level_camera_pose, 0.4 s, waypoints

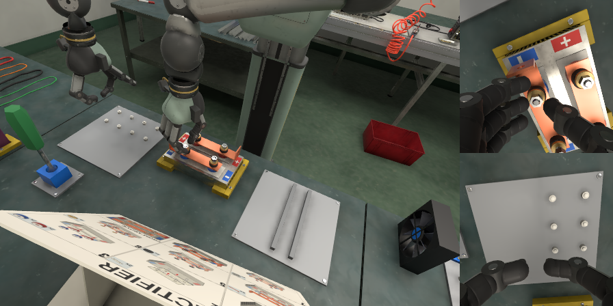R -298 390 535, 0 100 -1, 45 1 89, 13, tips 0 -16 129, 23 102 129, 0 14 130, -23 101 130. L -62 420 434, 0 100 1, 79 -1 61, 14, tips 0 16 145, 23 -15 146, 0 -15 147, -23 -15 147. Base. Camera 517, 9 72 69, 99 -12 0
R425598384500600499545501589013t500500500i500500500m500500500r500500500 L485605358500600501579499561014t500500500i500500500m500500500r500500500 B500500500

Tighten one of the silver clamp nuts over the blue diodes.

Rt500501499r500501499 L485608358499600502544499590009t500499500i500504500m500501500r500505500
